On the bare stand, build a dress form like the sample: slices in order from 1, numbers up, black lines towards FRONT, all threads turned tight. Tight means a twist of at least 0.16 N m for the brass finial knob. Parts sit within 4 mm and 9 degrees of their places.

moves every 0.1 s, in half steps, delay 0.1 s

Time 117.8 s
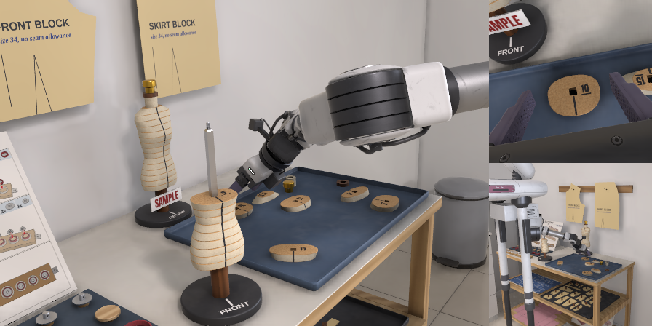C518 R492601511444571544562500579089e535532400

R486528508500502500500
R486536510500504500500e498516514
R490534506
R496524504500502500477
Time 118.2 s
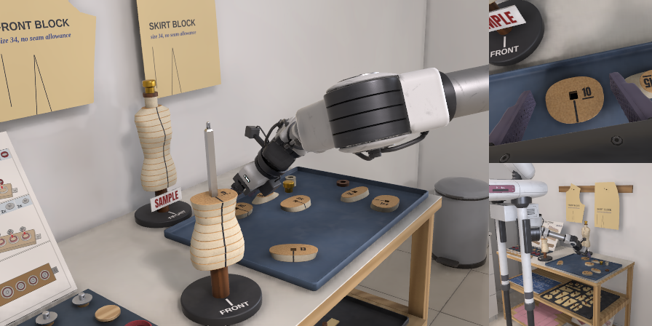C518 R489607512445571545564500577089e535535403

R500516500
R500510500
hold
hold
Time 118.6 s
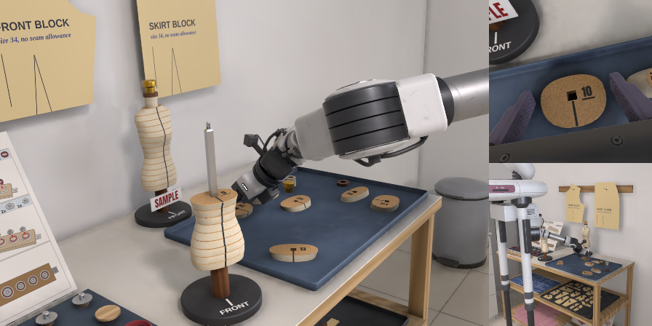C518 R489610513446571545564500577076e535537403

hold
hold
hold
hold
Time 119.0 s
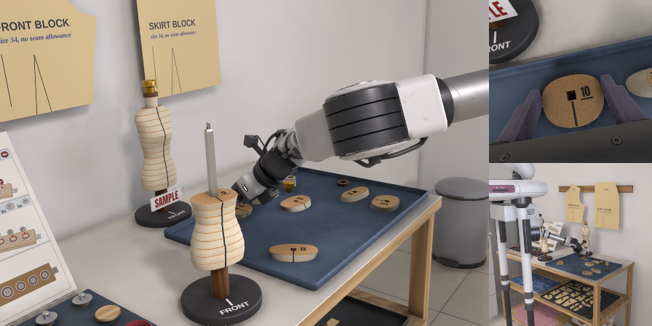C518 R489610513446571545564500577069e535537403

R500488500500500500496
R500470498
R500442492e500456484
R500420484500504500500e502432474
R498404472500510500500
